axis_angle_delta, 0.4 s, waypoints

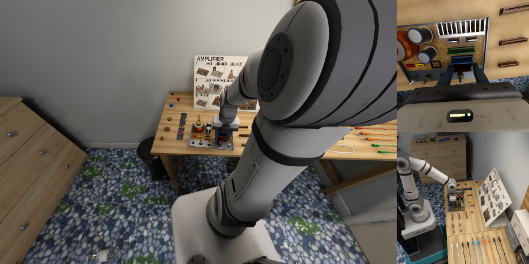R 356 -79 36, -3 1 -100, -34 -94 0, 49. Base. Head -14 50. Camera -2 131 552, 62 -15 -77, -24 -97 0

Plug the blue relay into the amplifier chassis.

position: 0.3 0.3 3.5; rotation: 0.00 0.04 1.00 1.0
base: 0.0 0.0 0.0
